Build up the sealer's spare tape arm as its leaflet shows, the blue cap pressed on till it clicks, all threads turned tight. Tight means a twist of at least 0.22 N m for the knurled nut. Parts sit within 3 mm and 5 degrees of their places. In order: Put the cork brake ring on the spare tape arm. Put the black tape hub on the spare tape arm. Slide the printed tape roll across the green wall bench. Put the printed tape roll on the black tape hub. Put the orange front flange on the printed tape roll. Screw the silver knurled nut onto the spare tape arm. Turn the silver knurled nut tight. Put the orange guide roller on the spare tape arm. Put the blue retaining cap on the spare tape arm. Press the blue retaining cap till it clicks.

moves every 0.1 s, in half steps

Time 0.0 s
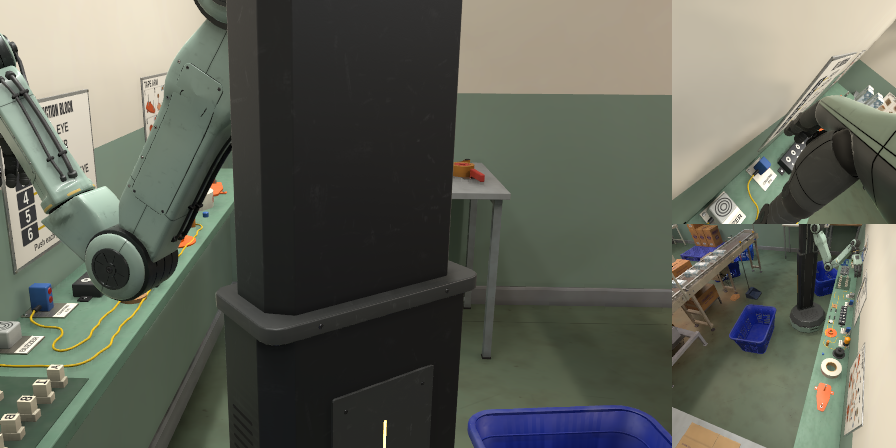C516 R359562520490599506473492596115t519487648i527625649m505626650r484626645e429575471

hold
Rm500498500
Ri497500500m500477498r500488501
Ri495500500m501448482r500451492
Ri493500499m502435455r502429465
Rm502452449r503438437
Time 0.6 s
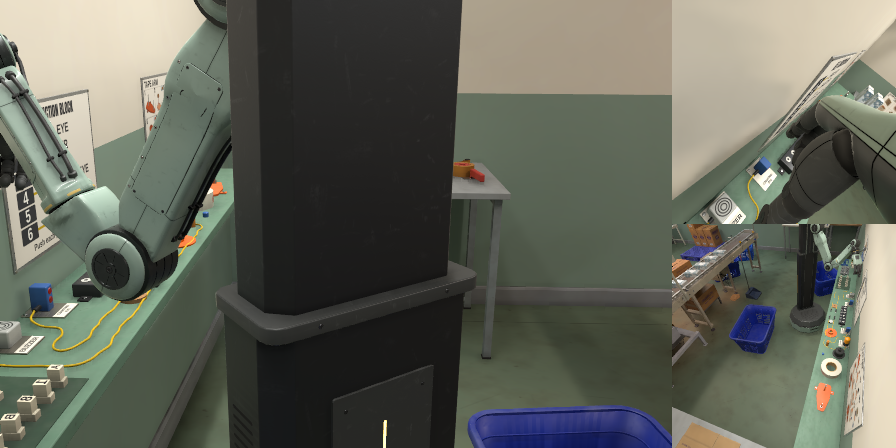C516 R359562520490599506473492596087t519487648i521623649m506564620r484564626e429575471

Rm502478463r503470443
Rm501495485
Rm501498492r500500491
Ri499500500m500500494r500500498
R505508509500498500500t500503501i500497500
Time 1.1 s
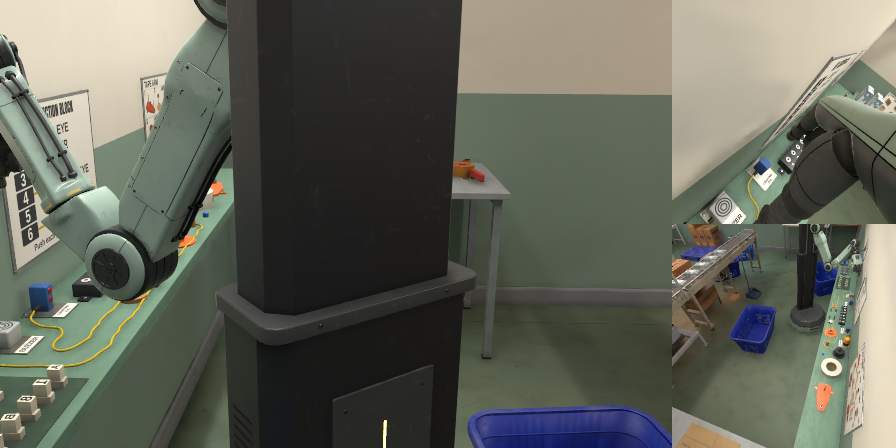C516 R358562520490599506473492596080t520487647i520620650m508552592r486548580e429575471

R515520521500496500500t500507501i500494500m500500498
R528536538498494499500t500510501i500491500
R537550552498492499500t500511501i500491500
R543558562498490499500t500511500i500490500
R547562563498488499500t500511500i500489498
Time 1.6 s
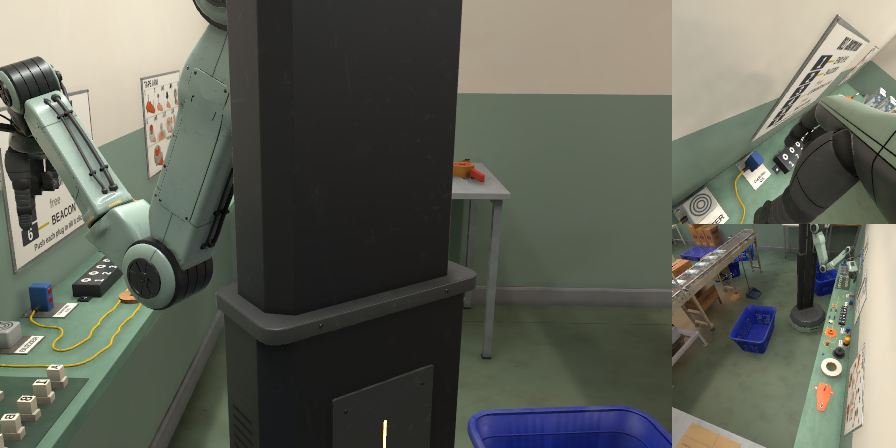C516 R368575533491600503466494594058t520502649i520606650m508553590r486548580e440579474

R546564565498488499500t500510500i500489492
R546564565498490499500t500508497i500492492
R546564565498490499500t500509491i500496492
R546564567498488499500t501508494i500498499
R546564567498488499500t500510502i501489496m500500497r500501497
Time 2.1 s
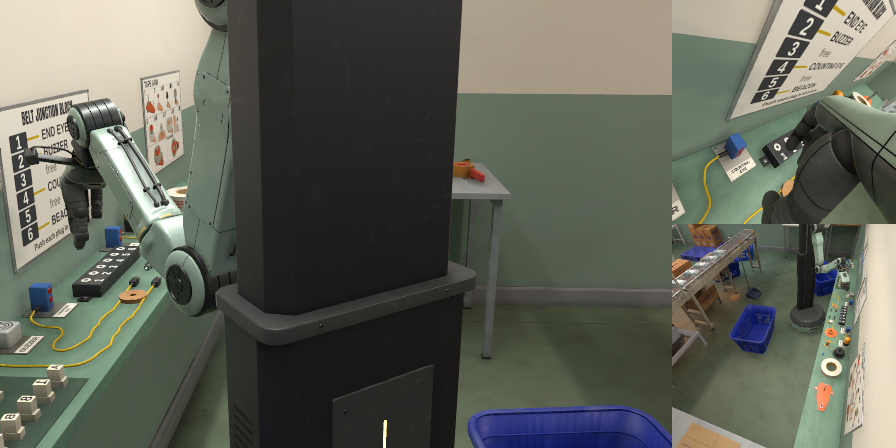C516 R380593551492600499455497589038t520516642i520595641m508553590r486548580e454583476

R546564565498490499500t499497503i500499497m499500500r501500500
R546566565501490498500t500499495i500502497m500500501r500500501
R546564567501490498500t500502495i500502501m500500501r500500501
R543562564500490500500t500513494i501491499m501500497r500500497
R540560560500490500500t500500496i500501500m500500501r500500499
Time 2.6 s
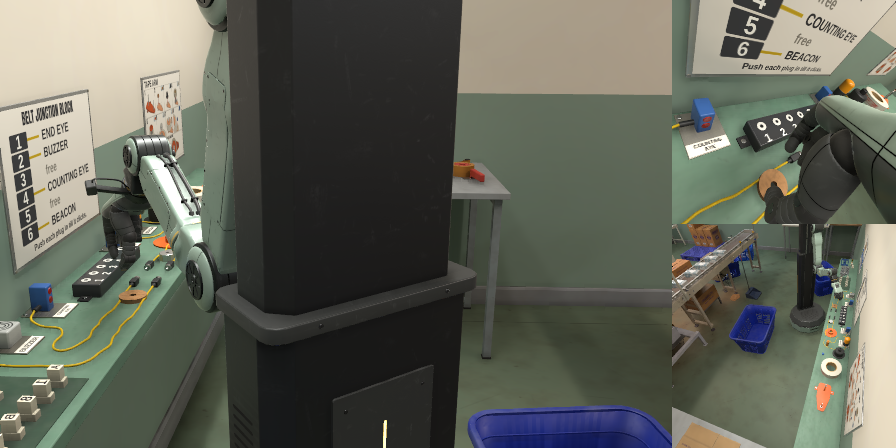C516 R392611568493600496446500584027t520524640i521588638m508553588r487549578e460583479

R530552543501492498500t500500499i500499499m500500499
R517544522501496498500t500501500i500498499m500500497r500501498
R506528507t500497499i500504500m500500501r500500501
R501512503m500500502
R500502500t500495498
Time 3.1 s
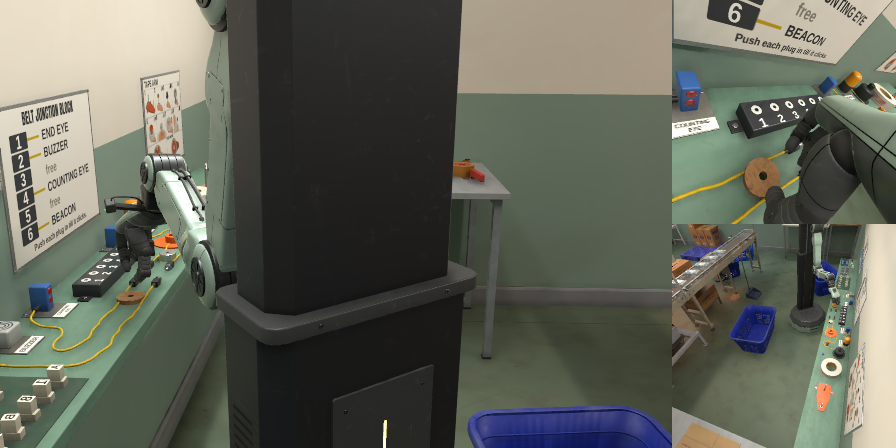C516 R396619573494600496443500582035t520519638i521594638m508552589r487548579e461583481

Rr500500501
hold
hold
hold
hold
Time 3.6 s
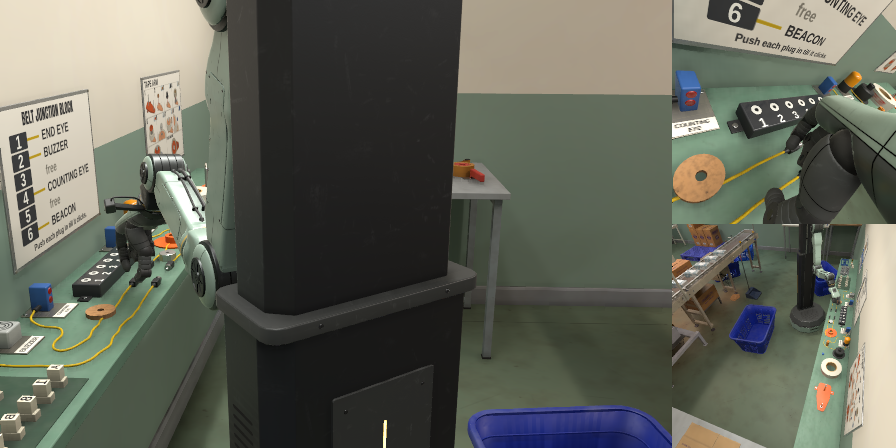C516 R396619573494600496444500583037t520518637i520595638m508553589r487548579e461583480

hold
R493502486500506500500
R485506470500512500500
R475508451500520500500
R467510438500526500500
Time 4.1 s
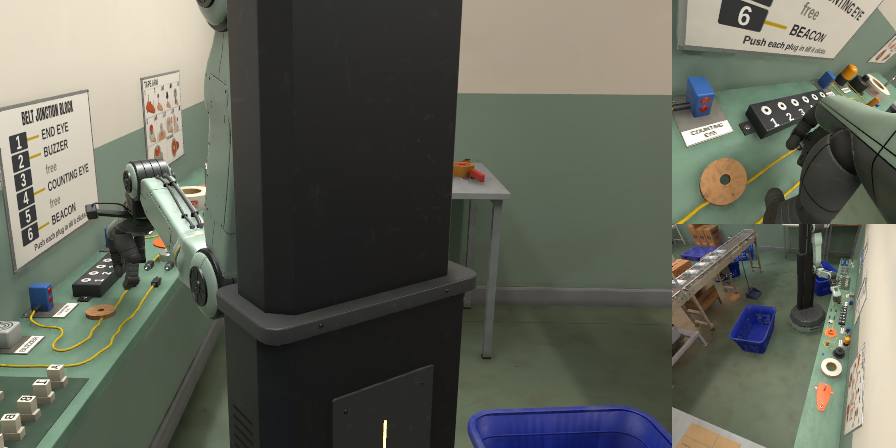C516 R392620565494600497454500589037t520518637i521595638m508553589r487548579e461584476

R465514433500528500500
R467516438500526500500
R478522460500516500500
R489528480500508500500
R495520491
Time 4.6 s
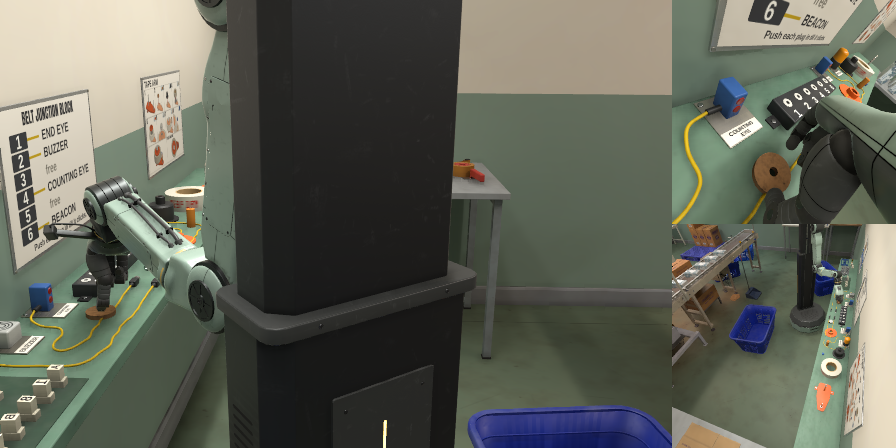C516 R386625554493600498469500595037t520518637i521595638m508553589r487548579e463585468

hold
hold
hold
R500514500
R499528502
R499530502
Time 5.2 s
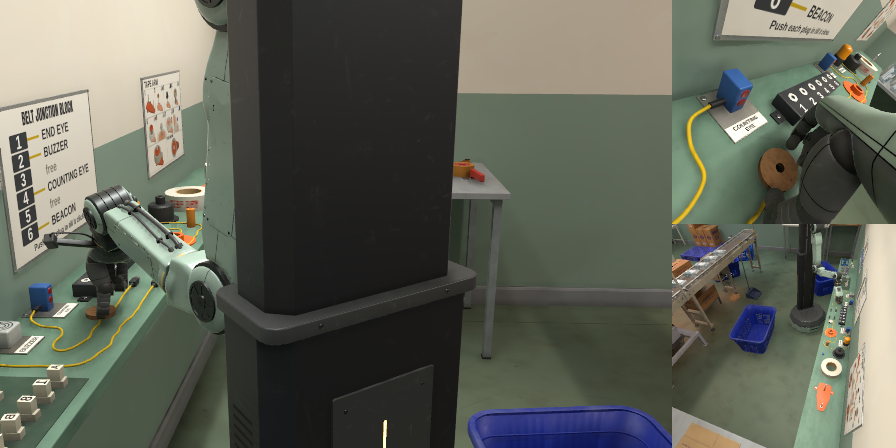C516 R385629553493600498469500595037t520518637i521595638m508553589r487548579e463586467

R500524500t501502497i500498497
R501518498t502505492i501495492
R502522501t502506493
R499516502500500500500i501496495
Rt500500503i500499502
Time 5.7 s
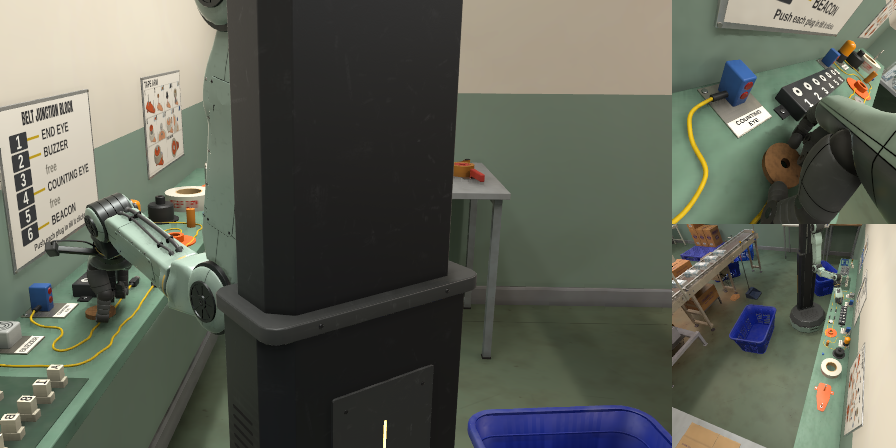C516 R385633554493600498469500595030t522523629i522591630m508553589r487548579e463586467

Rt499502504i500496503m500500497r500500498
Rt499503503i500494502m500500496r500500496
Rt499504501
Rt500505499i501494498m500500496r500500496
Rm500500496r500500497
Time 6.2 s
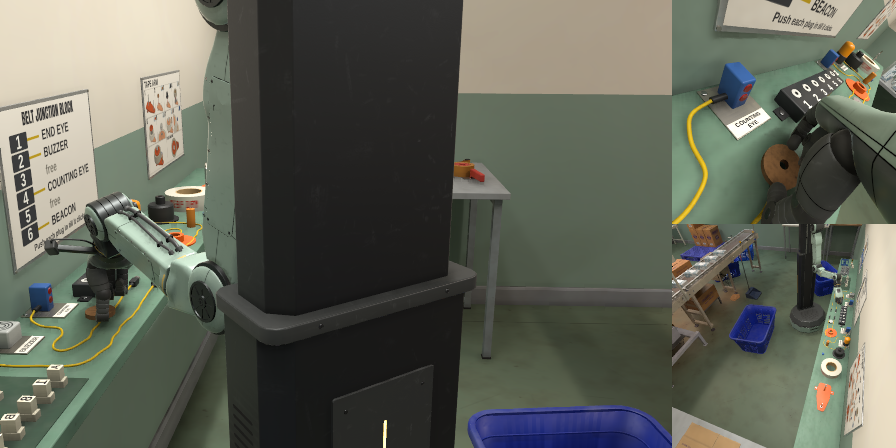C516 R385632554493600498469500595030t521522632i521590633m508553585r487549575e463585467

hold
R501506498m500500496r500501497
R500492500
R500472500m500500496r500501497
R503446499m500500497r500501497
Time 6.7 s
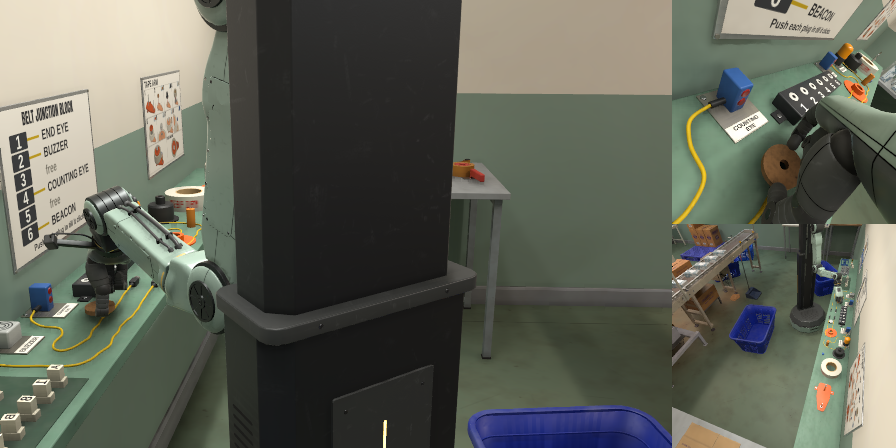C516 R385628554493600498469500595030t521522632i521590632m508553579r487550571e463586468

R507432499
R510416498500502500500m500501498r500501498
R510402498
R510400498
R510408498
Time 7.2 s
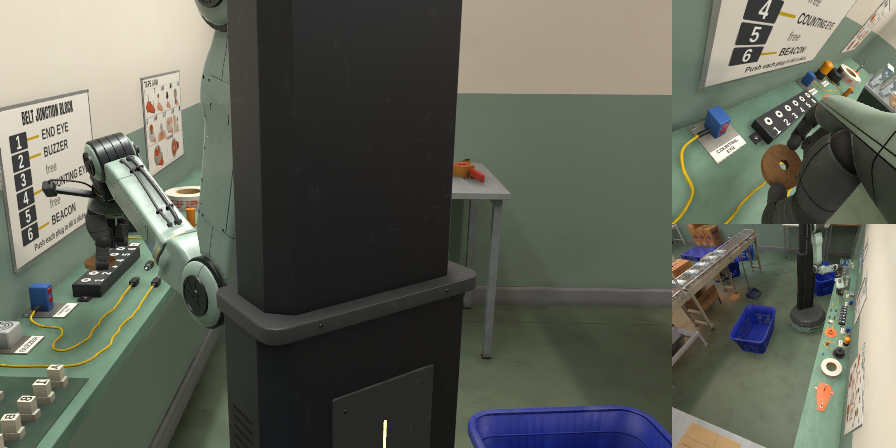C516 R388604553493600498470499595031t521522632i521590632m508554576r487551568e460585470

R507428499
R504452500r500501499
R502476501
R500492500
hold
hold
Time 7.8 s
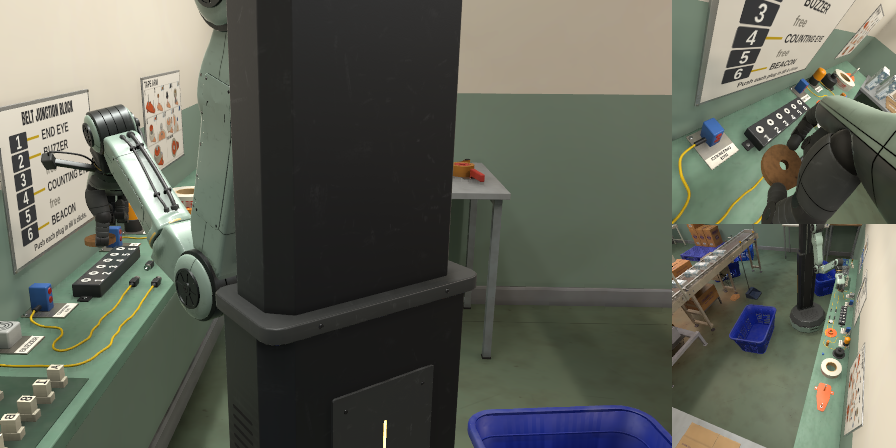C516 R389595553493600498470500595031t521522632i521590632m508554576r487552567e457584474

hold
B502500494
B505500485
R499500502 B509500474
R500500504 B512500463
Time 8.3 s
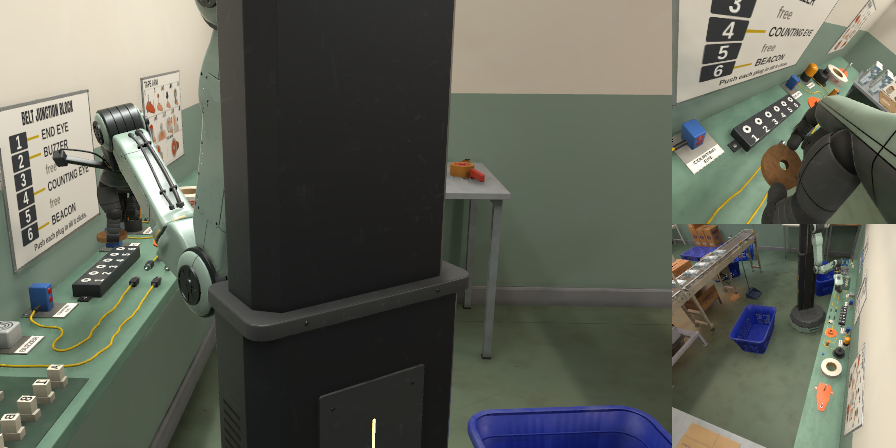C516 R394595560493600499476500597031t521522632i521590632m508554576r487552567e457584477

B515499454
B517499448
R502500501500502500500 B518499444
B519499441
B521499438
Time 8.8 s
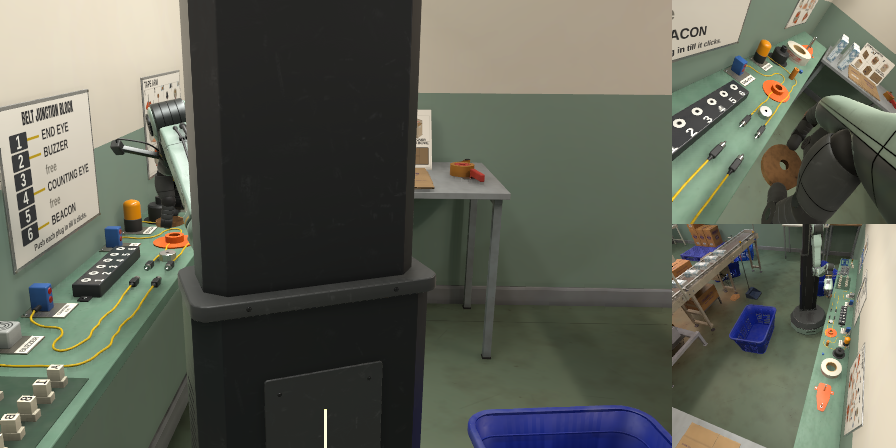C516 R417595586493600500497500600031t521522632i521590632m508554576r487552567e461584491

B520499439
B519499442
B518499447
B516499454
B512499462
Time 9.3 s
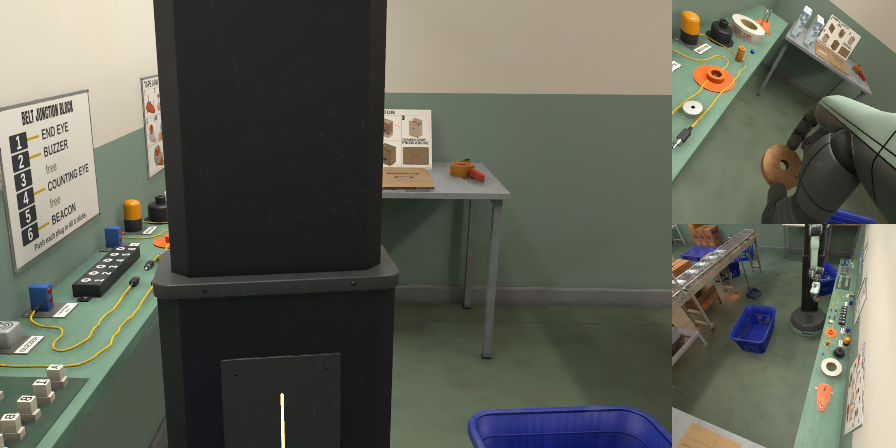C516 R442595604493600501516500599031t521522632i521590632m508554576r487552567e468584504

B509500472
B506500482
R498500498 B503500492
R496500498 B502500498
B504500499
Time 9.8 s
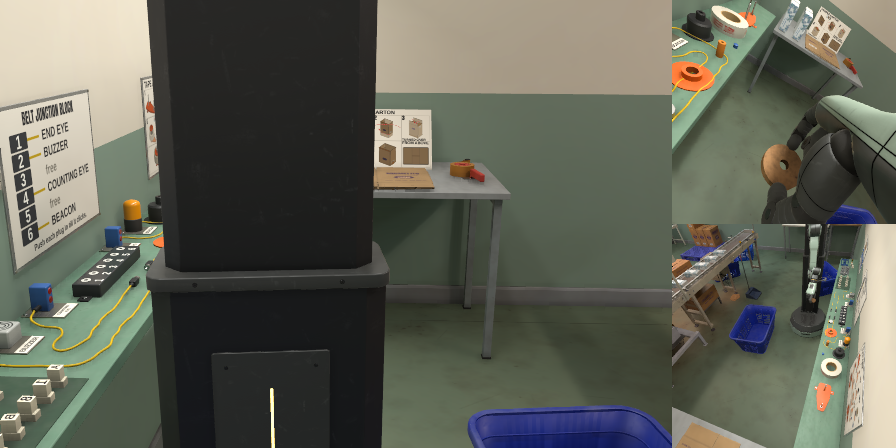C516 R450595609493600502522500597031t521522632i521590632m508554576r487552567e470584507

B508500498
B512500497
B515500496
B518500495
B522500494
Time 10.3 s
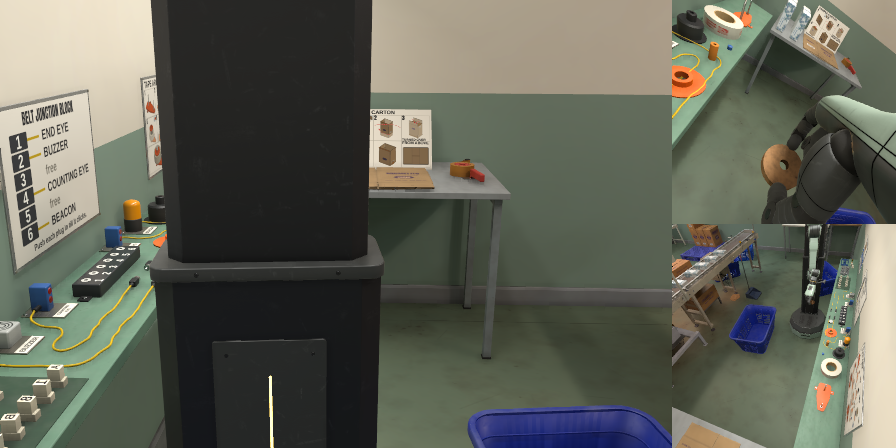C516 R451595617493600502524500597031t521522632i521590632m508554576r487552567e470584514

B525500493
B528499492
B531499491
B535500492
B538500492
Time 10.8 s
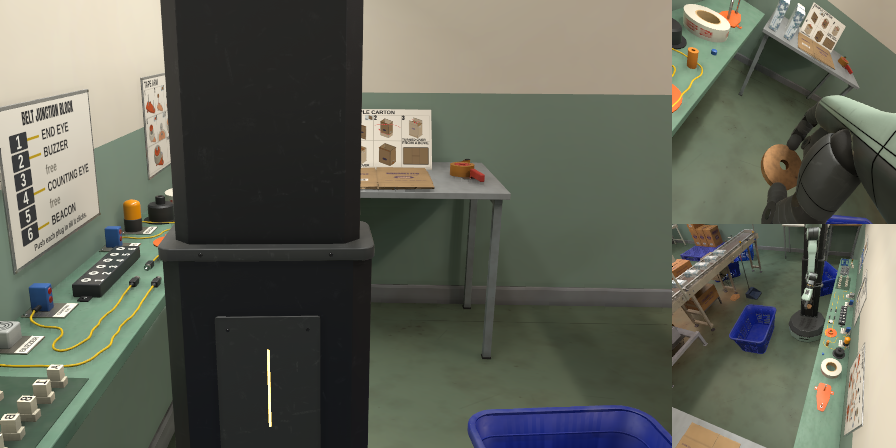C516 R456595636493600502527500596031t521522632i521590632m508554576r487552567e471584531

B540499488
B542499487
B545499489
B548499488
B551499487
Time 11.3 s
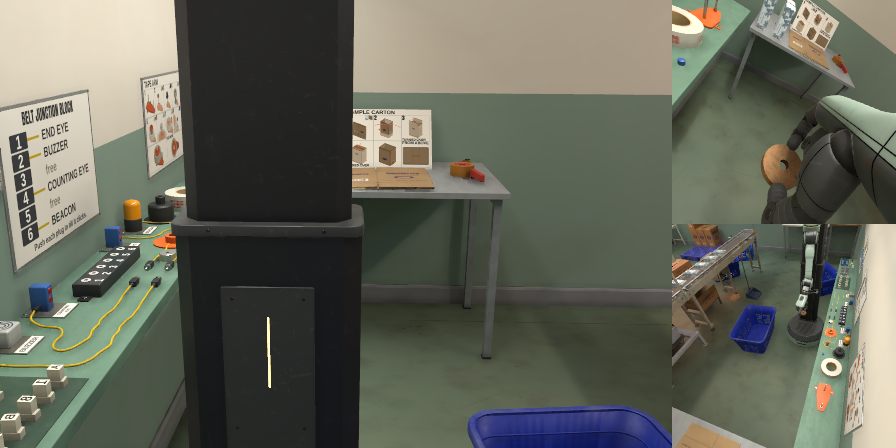C516 R463595662493600502532500595031t521522632i521590632m508554576r487552567e473584556

B553499487
B555499486
B557499485
B558499484
B560499484
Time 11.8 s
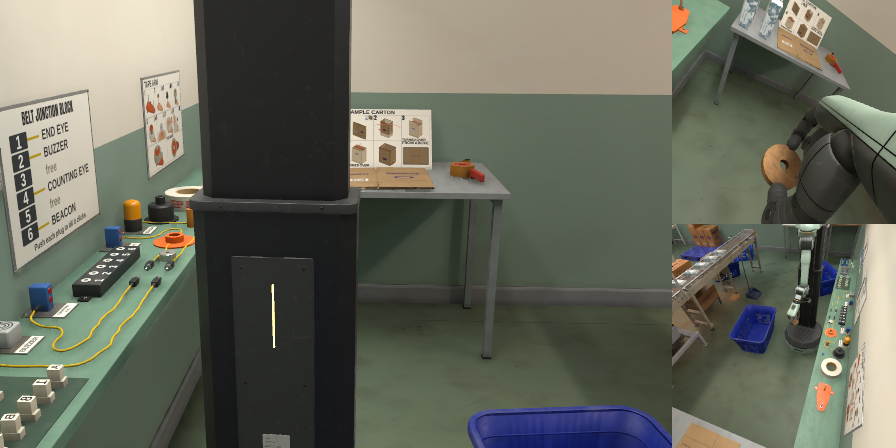C516 R474595694494600503538500593031t521522632i521590632m508554576r487552567e477584587

B561499484
B563499483
B564499482
B565499482
B566499482
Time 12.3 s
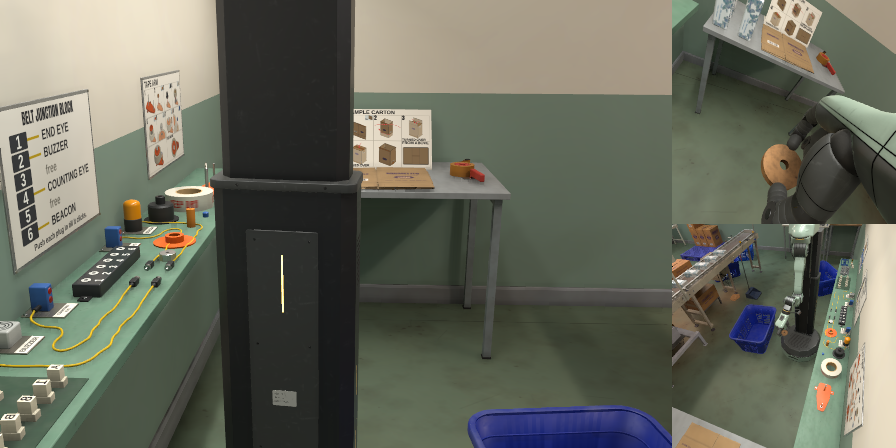C516 R488595729494600503544500590031t521522632i521590632m508554576r487552567e484584622

B566499482
B566499482
B567499482
B567499481
B567499481
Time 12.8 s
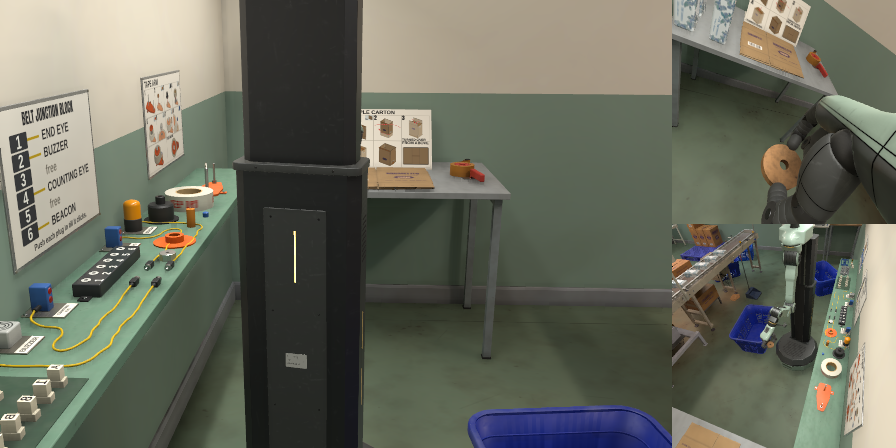C516 R504595761494600504550500587031t521522632i521590632m508554576r487552567e494584658

B567499481
B566499482
B565499482
B565499482
B564499482
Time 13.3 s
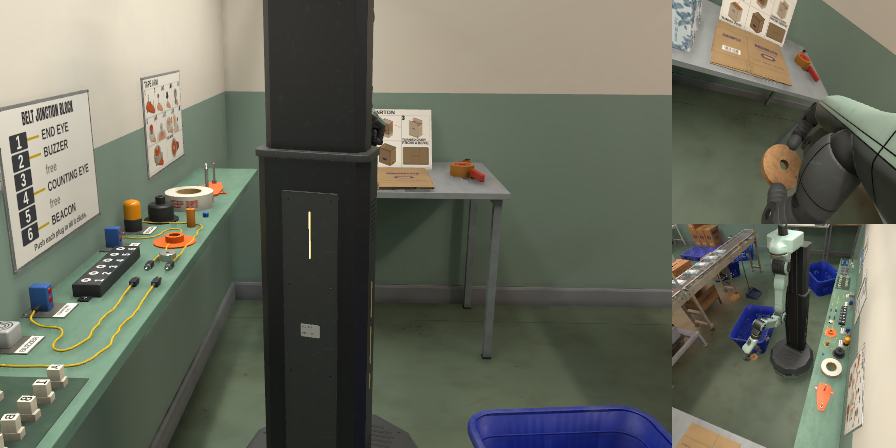C516 R525595799494600504556500583031t521522632i521590632m508554576r487552567e506584693

B562499483
B561499483
B559499484
B558499484
B556499485
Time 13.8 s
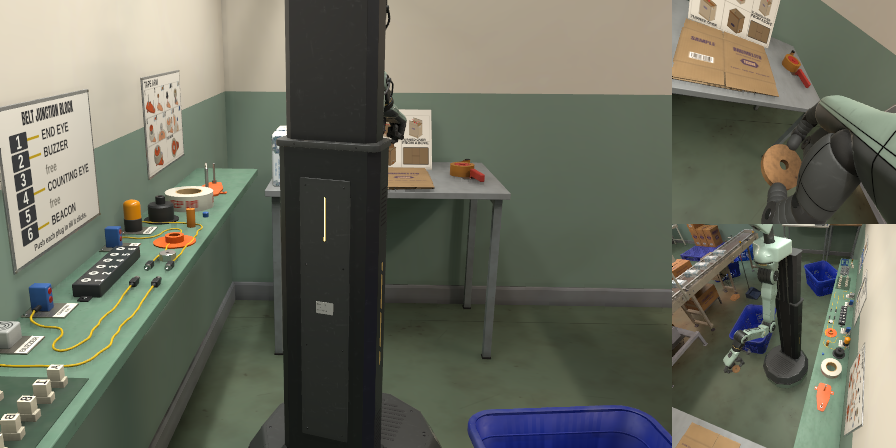C516 R544595825495600504561500579031t521522632i521590632m508554576r487552567e519584724

B554499486
B551499486
B549499487
B547499488
B544499489
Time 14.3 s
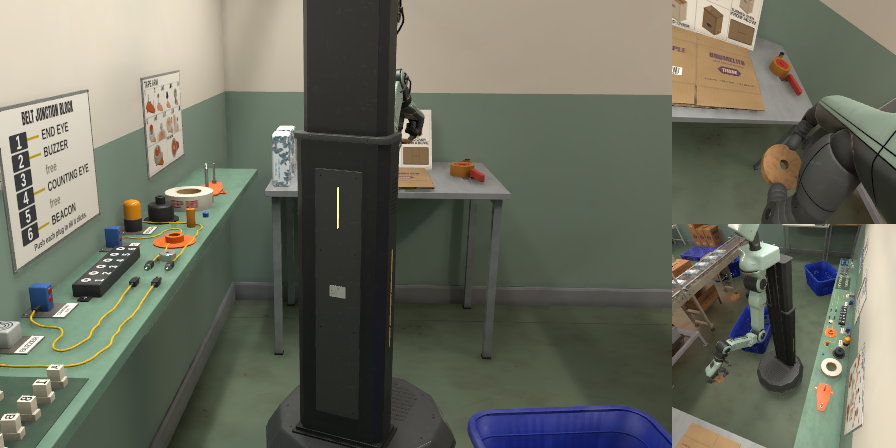C516 R564595852495600505566500576031t521522632i521590632m508554576r487552567e532584750

B541499489
Rt501506498i500496499 B539499490
B536499491
B533499492
B530499493
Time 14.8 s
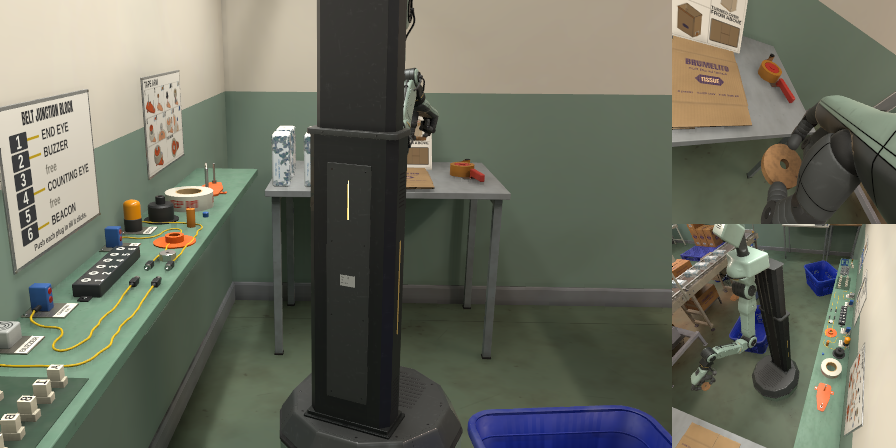C516 R578595868495600505569500573030t522523631i521591632m508554576r487552567e543584769

B527499495
B524500496
B520500497
B516500496
B513500496
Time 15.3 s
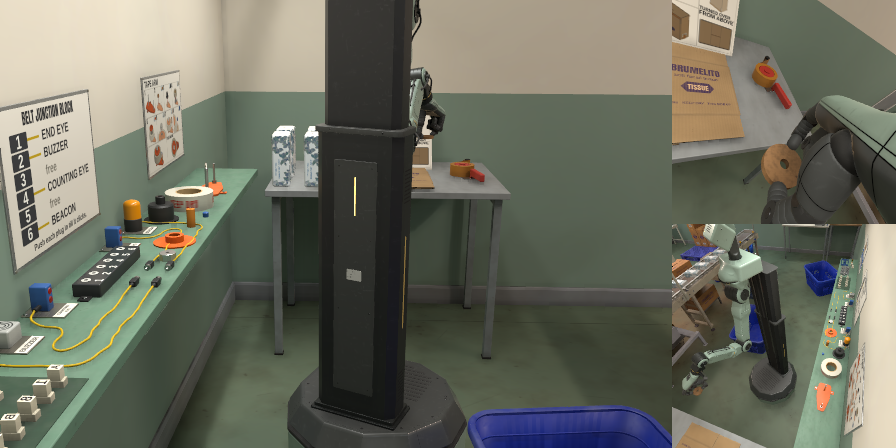C516 R586595878495600505570500572030t522523631i521591632m508554576r487552567e549584779

B510500496
B507500497
hold
B501500500
B500500504
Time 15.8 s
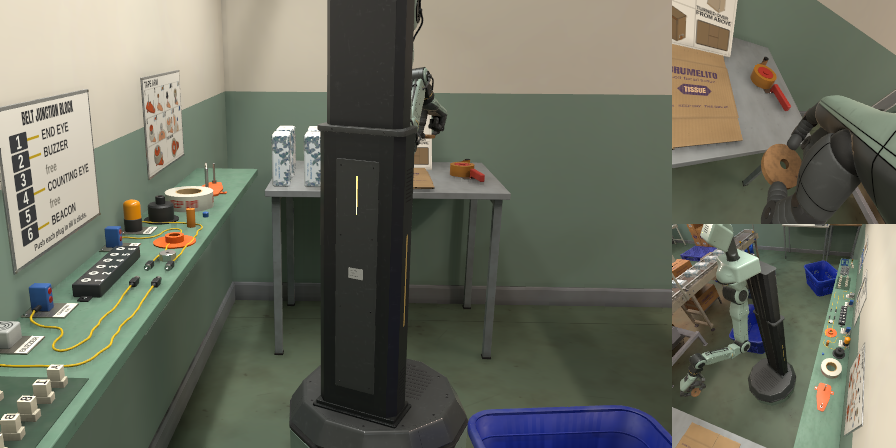C516 R587595880495600505570500572030t522523631i521591632m508554576r487552567e551584782

B500500509
B500500515
B500500521
R500500500500498500500 B500500526
B500500531
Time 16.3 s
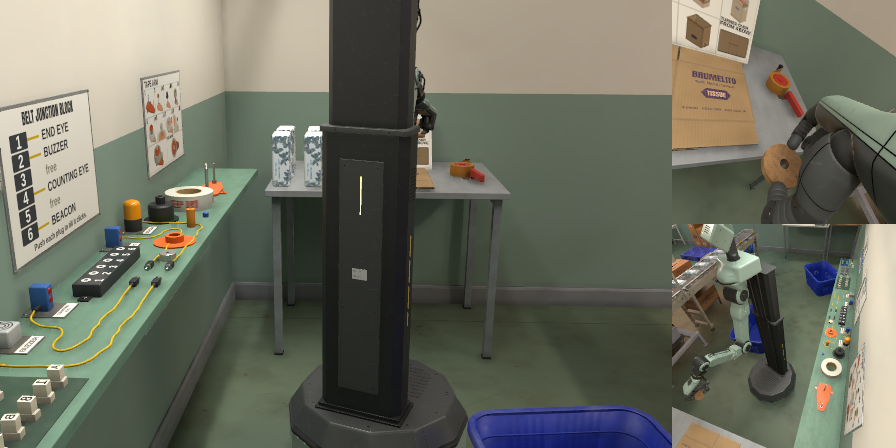C516 R576595883495600505564500577030t522523631i521591632m508554576r487552567e548584783

R497500499 B500500536
B500500540
B500500543
B500500547
B500500552
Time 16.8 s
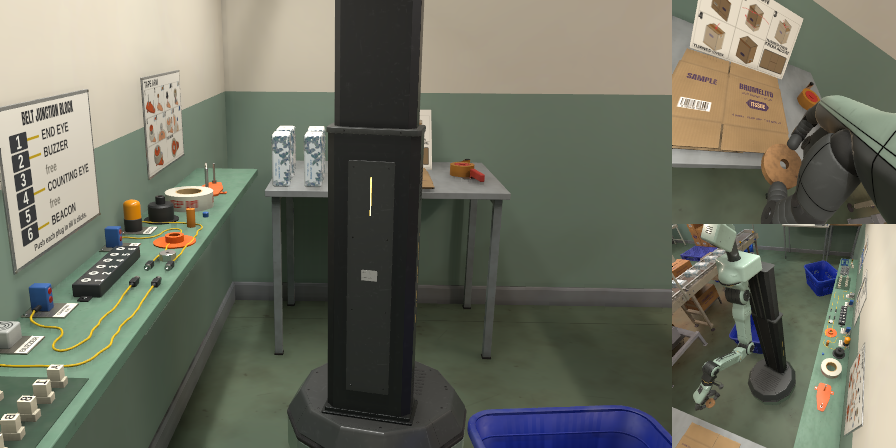C516 R551595888494600504550500587030t522523631i521591632m508554576r487552567e541584785

B500500555
B500500558
B500500560
B500500563
B500500565
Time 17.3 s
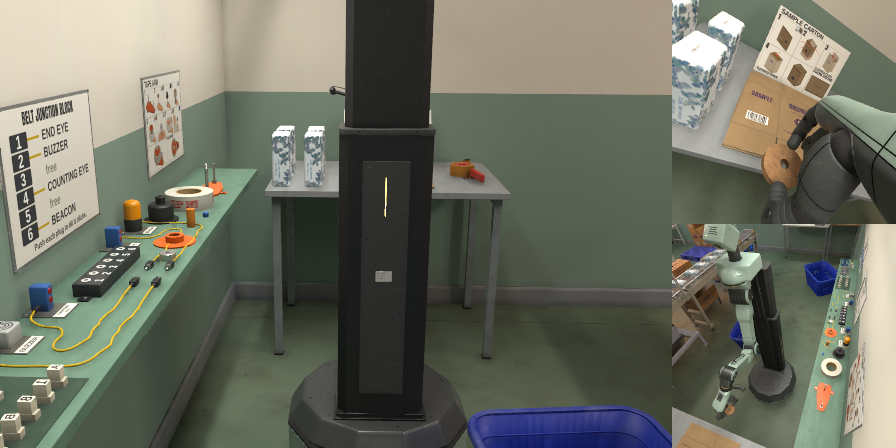C516 R517595888493600502528500596030t522523631i521591632m508554576r487552567e531584785

B500500567
B500500568
B500500568
B501500569
B501500569
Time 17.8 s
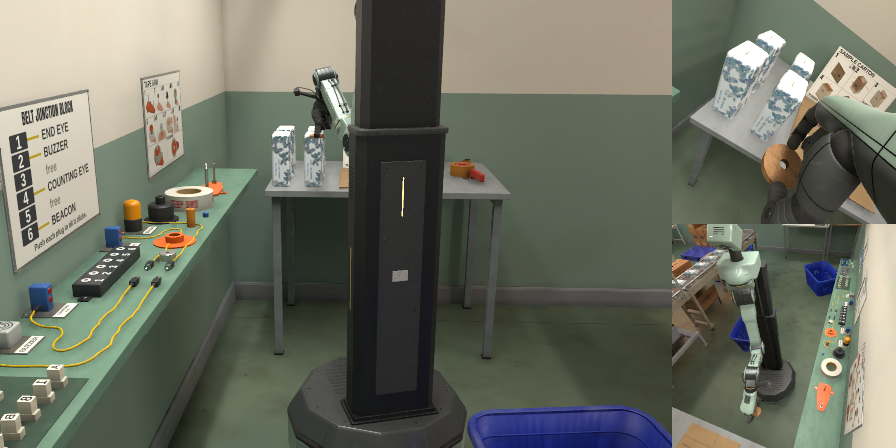C516 R482595880493600500505500600030t522523631i521591632m508554576r487552567e519584782

R498500500 B500500569
B500500568
R500498498 B500500567
B500500566
B500500564
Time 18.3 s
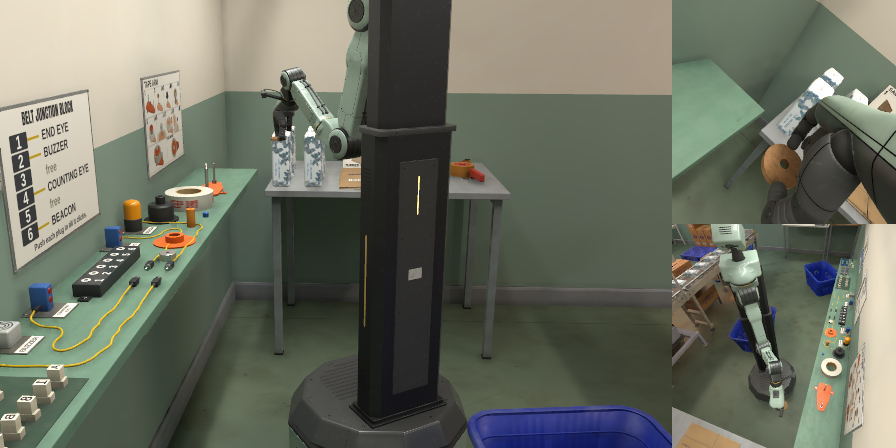C516 R444595859493600498476500597030t522523631i521591632m508554576r487552567e509584777

Rt500504499i501494499 B500500562
B500500559
B500500556
B500500553
R502500501 B500499550
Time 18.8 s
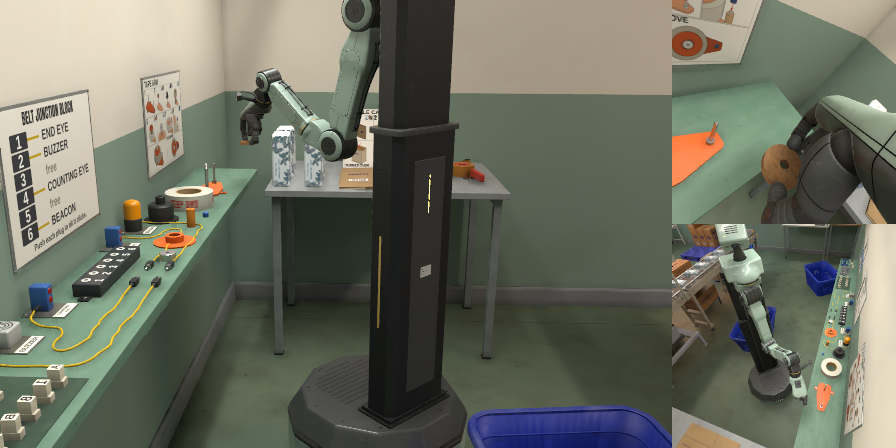C516 R421595836494600497456500590031t521522631i522590632m508554576r487552567e501584770

B500499546
B500499542
B501499538
B501499533
B500499529
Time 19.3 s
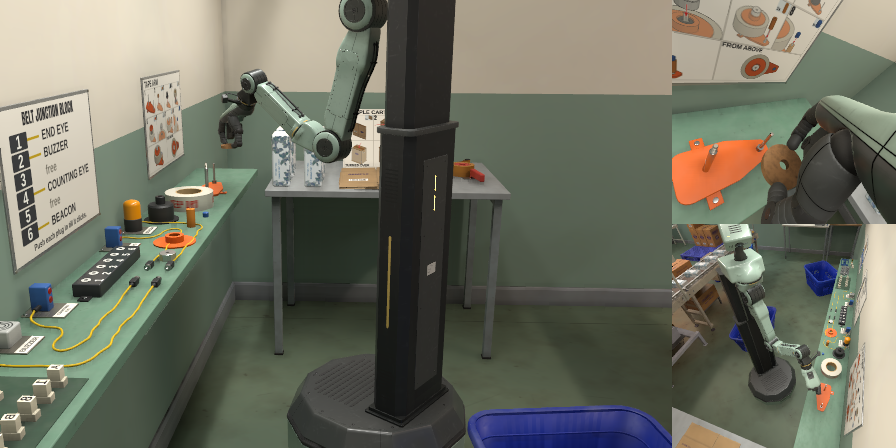C516 R408595818494600496443500582031t521522631i522590632m508554576r487552567e497584765

B500499524
R502498501 B500499519
B500499514
R500500503 B500499508
B500499503
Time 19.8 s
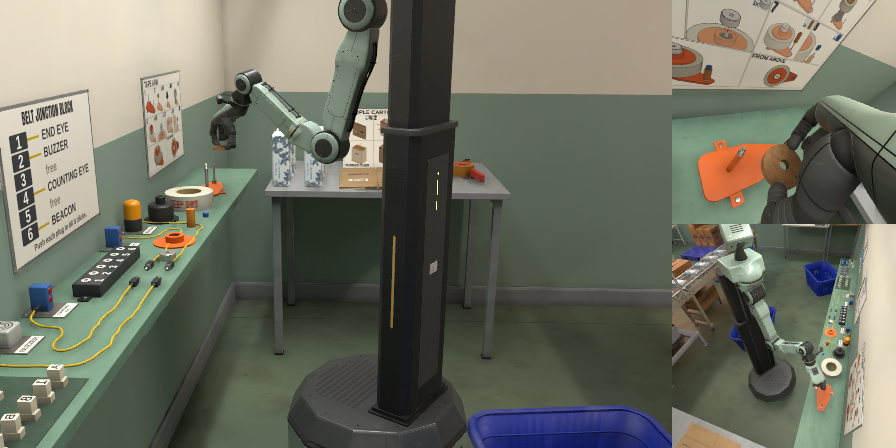C516 R404595811494600496438500579031t521522631i522590632m508554576r487552567e495584762

hold
hold
B500500500 E501500
E515503
E543509
E577515
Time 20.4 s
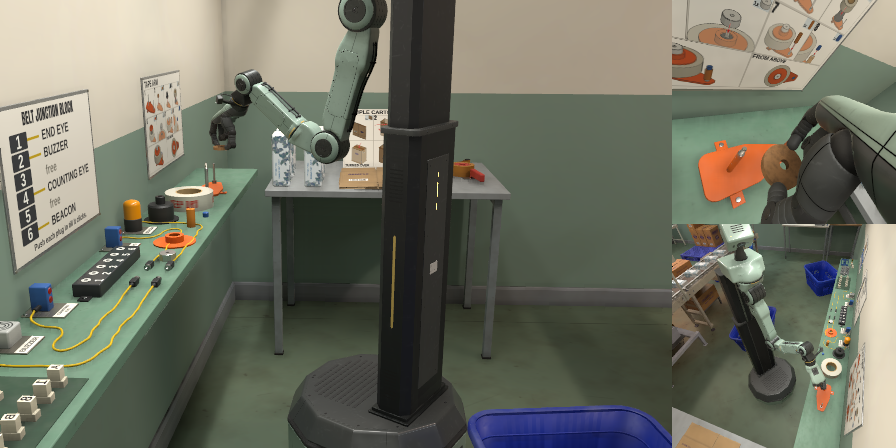C516 R404595811494600496438500579031t521522631i522590632m508554576r487552567e495584762

E606521
E623524
E624525
E609522
E580516
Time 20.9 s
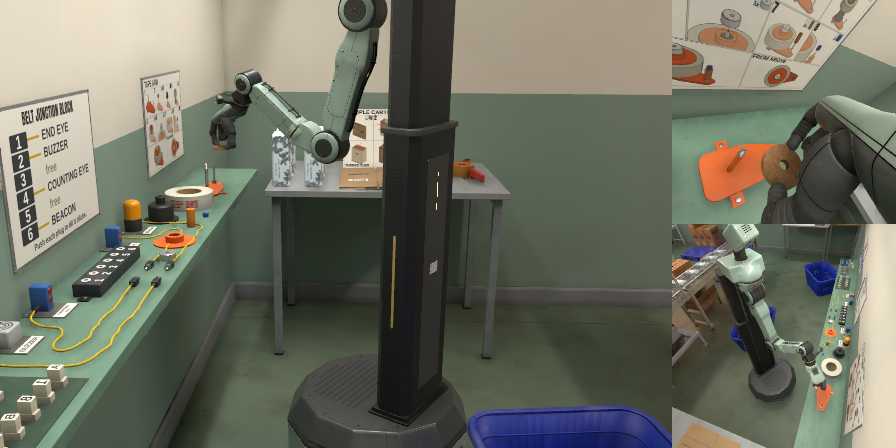C516 R404595811494600496438500579031t521522631i522590632m508554576r487552567e495584762

hold
hold
hold
hold
hold
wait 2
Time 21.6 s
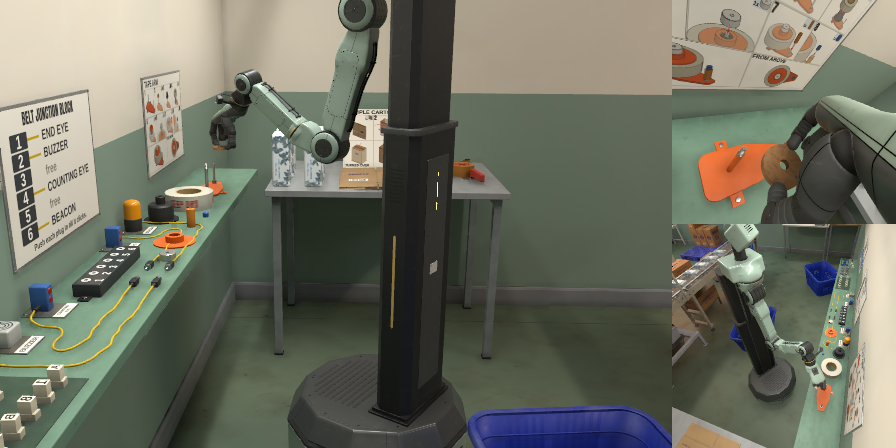C516 R404595811494600496438500579031t521522631i522590632m508554576r487552567e495584762

R482506496500498500500
R462516489500496500500
R446524485500494500500
R438530484500492500500
R456534489500494500500
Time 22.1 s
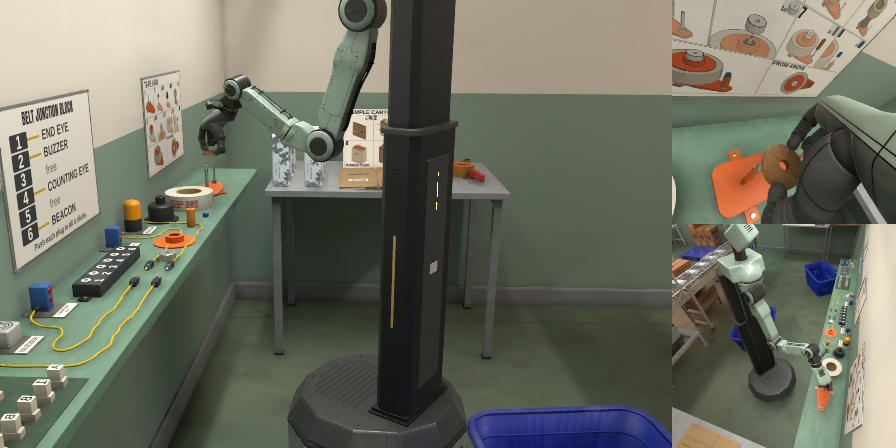C516 R393600808495600495435501576031t521522631i522590632m508554576r487552567e490582763

R480532496
R496520498
R500506500
hold
hold
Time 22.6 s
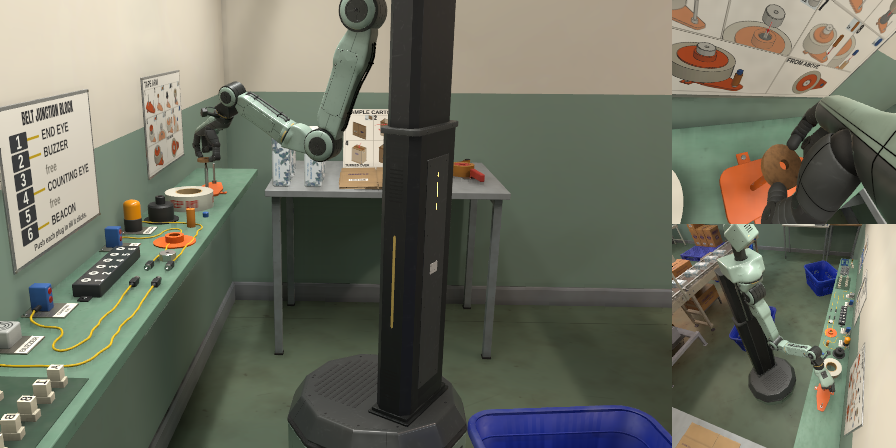C516 R390604808495600495434500575031t521522631i522590632m508554576r487552567e490582762

R500508500
R502516500
R502520500
R500520500
R500522500
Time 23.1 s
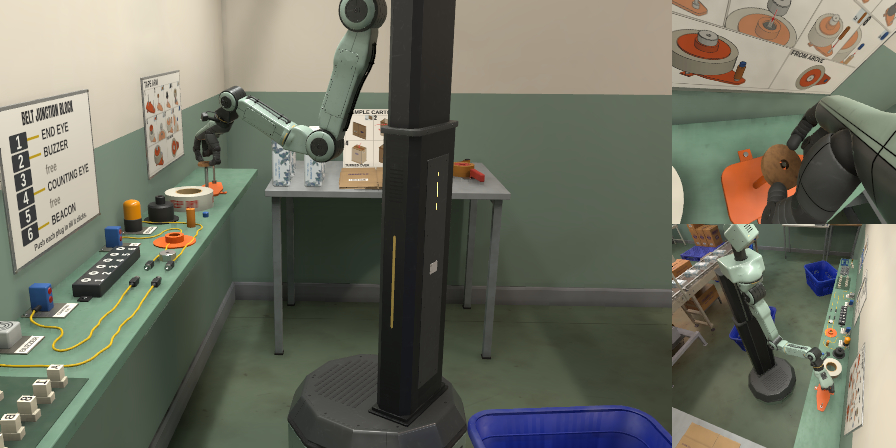C516 R390608808495600495434500575031t521522631i522590632m508554576r487552567e491583762

R500522500
R500528500
R500538500
R500550500
R500556500
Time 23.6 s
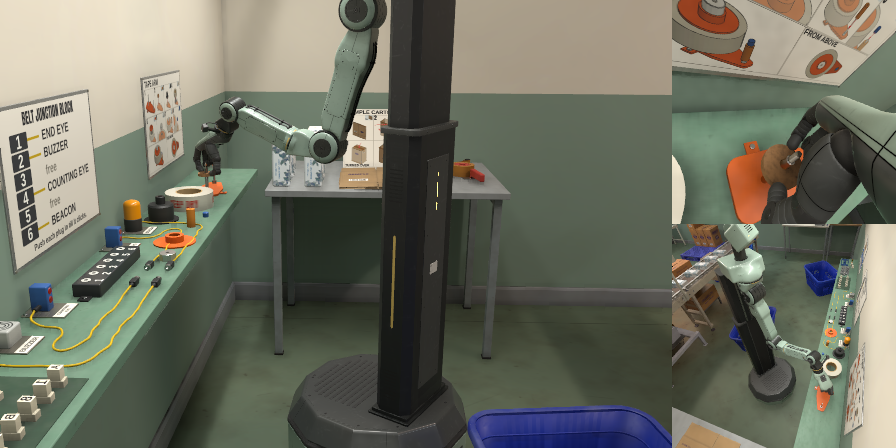C516 R390618808495600495434501575031t521522631i522590632m508554576r487552567e494583761

R500554500
R502550500
R502538500
R500522500
R500510500
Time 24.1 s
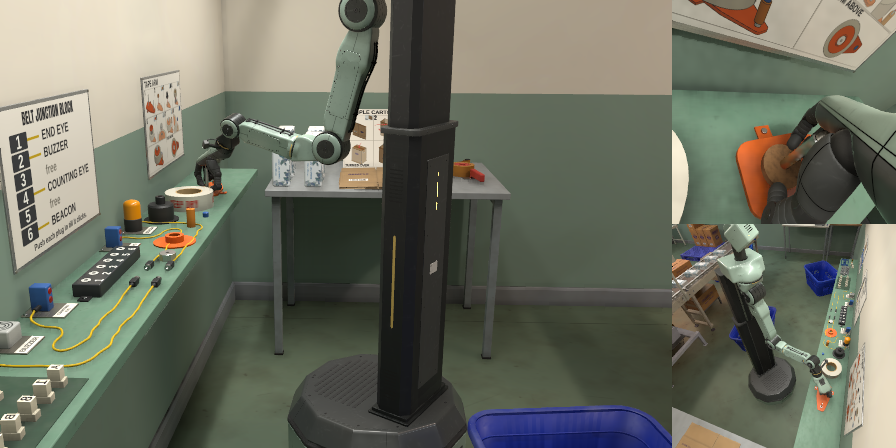C516 R390630808495600495434500575031t521522631i522590632m508554576r487552567e496584760

hold
hold
R500500500
hold
hold
hold
R500500500
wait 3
R500502500t500504499i500497499
R500504500t500501500i500499500
R500502500t500500501i500500501
R500500500t499499502i500501502
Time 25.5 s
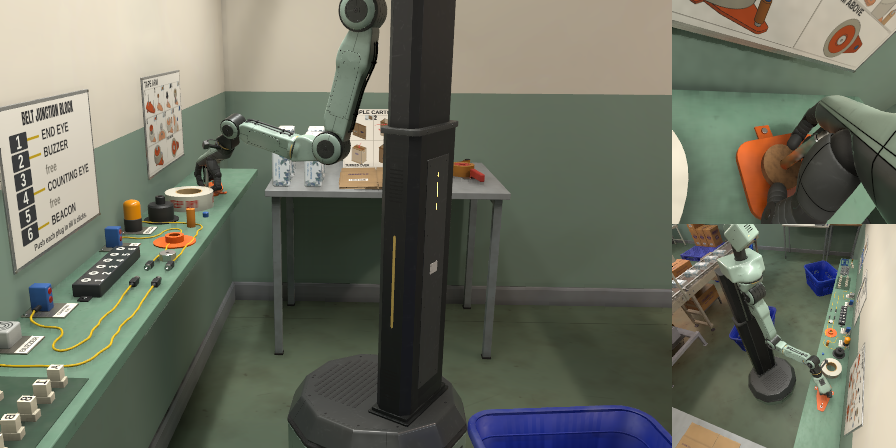C516 R390630808495600495434500575032t521521631i521591633m508554576r487552567e496584760

R500498500i500501503
R500494500t499499503
R502476500t499499503i499502504
R502450500
R500424500t500498503m500499506r500498505
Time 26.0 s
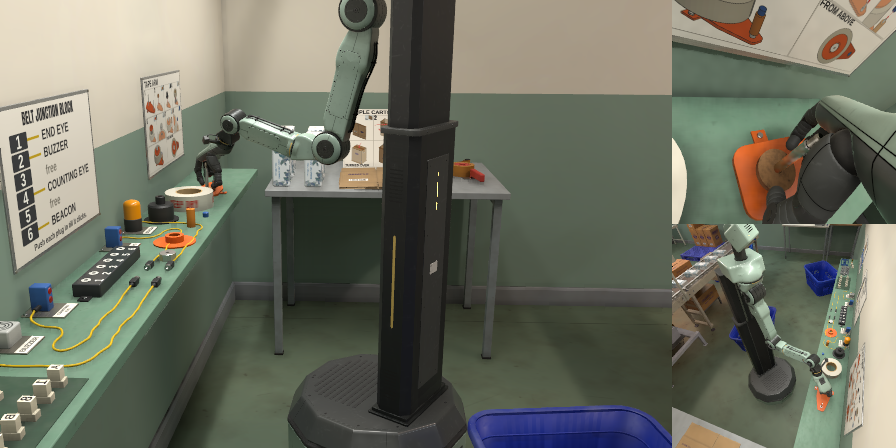C516 R390626808495600495434500575035t520520635i521593637m508554576r487552567e495584760

R500406496m500498509r500498506
R498400486m500498509r500499506
R497406478m500500507r500499507
R495428478m500501505r500499506
R496452482r500499505
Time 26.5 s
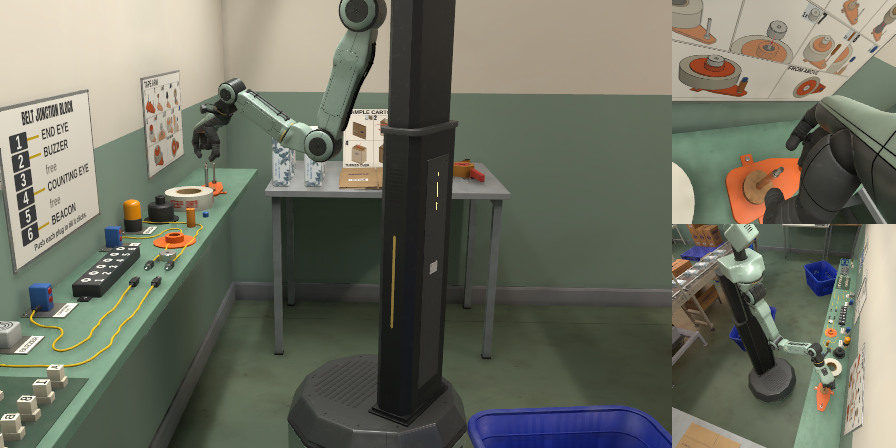C516 R390601805494600496434499575036t520518637i520594638m508552587r487549576e489582761

R498474490
hold
Ri500501500
hold
hold
Rt500497502i500504504m500500505
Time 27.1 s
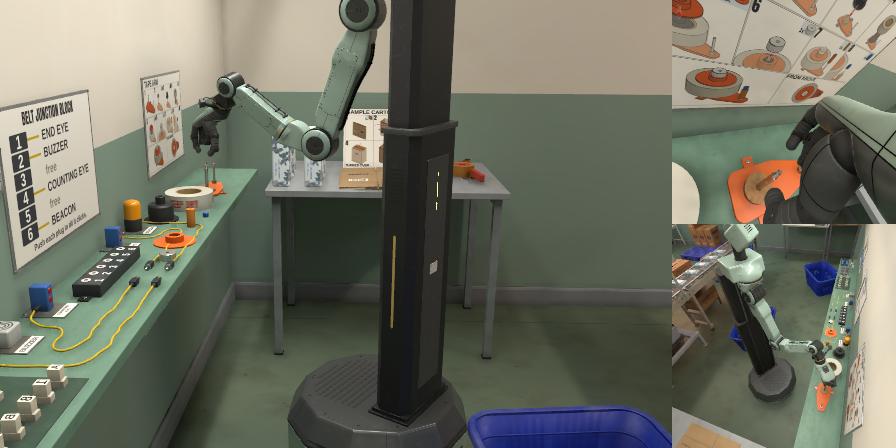C516 R390597803495600495434500575037t520518637i520595638m508553589r487549579e487581762

Rt501488508i503514510m499501524
Rt500479511i505523511m498526549
Rt498475508i506521507m500564553
Rt498481502i507512502m501563535
Rt501491500i506505500m502544512
